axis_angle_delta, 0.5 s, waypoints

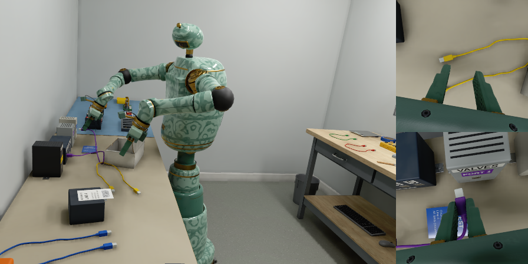R 544 -135 111, 47 1 -88, 1 -100 -1, 14. L 401 383 164, 43 -12 -89, -26 -96 0, 36. Base. Camera 575 1676 627, -34 -90 -26, -94 32 11

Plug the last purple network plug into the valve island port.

right position: 0.0 0.1 0.0; rotation: -1.00 -0.01 0.06 0.2; gripper: 0.0
left position: -0.1 0.1 0.0; rotation: -0.79 -0.61 -0.06 0.1
base: -0.6 -2.3 -5.0
